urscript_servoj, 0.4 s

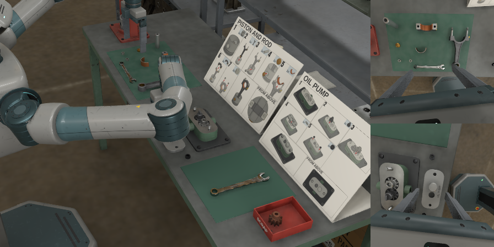R joints 108 48 -106 114 -80 83 -18, 550 -256 851, 0 0 -100, -99 16 0, 86. L joints 104 33 -88 86 101 -100 54, 659 196 954, 0 0 -100, 0 -100 0, 128. Torso joints 543. Base. Camera -193 -1442 1958, 45 65 -61, 84 -55 2
servoj([1.8899, 0.8447, -1.8513, 1.9867, -1.3973, 1.4532, -0.3106]) # right
rq_move(83) # right
servoj([1.8154, 0.5759, -1.5419, 1.5022, 1.7640, -1.7448, 0.9473]) # left
rq_move(0) # left
set_torso([0.543])
set_base([0.000, 0.000, 0.0000])

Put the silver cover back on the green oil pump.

servoj([1.8270, 0.8470, -1.8702, 1.9963, -1.4634, 1.4063, -0.3040]) # right
set_base([0.000, 0.000, 0.0002])
